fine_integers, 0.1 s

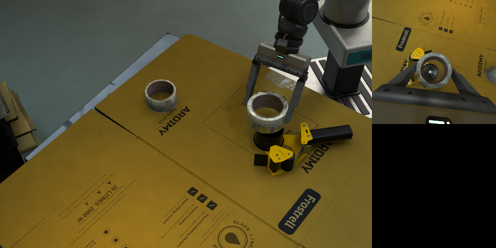R 402 367 145, 32 32 -89, 71 -71 0, 109. Camera 737 1178 1090, -9 -65 -75, -98 20 -5
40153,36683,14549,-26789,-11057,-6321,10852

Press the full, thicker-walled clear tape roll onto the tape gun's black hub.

38588,37057,12750,-26771,-11079,-6258,9853
